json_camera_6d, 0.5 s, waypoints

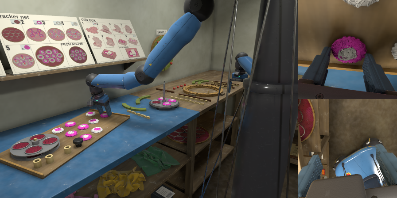R 601 -51 1407, 1 95 30, 91 12 -41, 94. L -260 81 1245, 19 81 55, -85 -14 50, 56. Base. Camera 1233, -1 -95 -30
{"right": {"position": [0.601, -0.051, 1.407], "rotation": [0.425, -0.276, 0.862, 0.905, 0.119, -0.408], "gripper": 0.094}, "left": {"position": [-0.260, 0.081, 1.245], "rotation": [-0.485, 0.568, -0.665, -0.854, -0.143, 0.500], "gripper": 0.056}, "base": [0.000, 0.000, 0.000]}

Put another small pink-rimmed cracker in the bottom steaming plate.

{"right": {"position": [0.601, -0.051, 1.407], "rotation": [0.425, -0.276, 0.862, 0.905, 0.119, -0.408], "gripper": 0.094}, "left": {"position": [-0.257, 0.068, 1.244], "rotation": [-0.485, 0.568, -0.665, -0.854, -0.144, 0.500], "gripper": 0.053}, "base": [0.000, 0.000, 0.000]}
